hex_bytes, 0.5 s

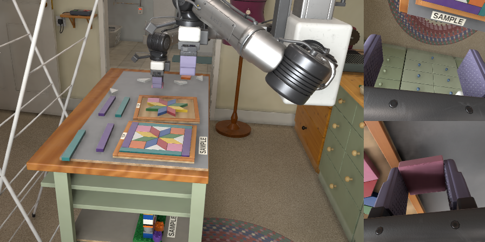R -77 493 1469, 0 100 5, 5 -5 100, 46. L 27 263 943, 0 100 0, 2 0 100, 94. Base. Camera 1419, 2 41 91, 100 -5 0

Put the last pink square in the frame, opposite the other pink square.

57B35379F7307FE7AD87D800800800800800800000800800800
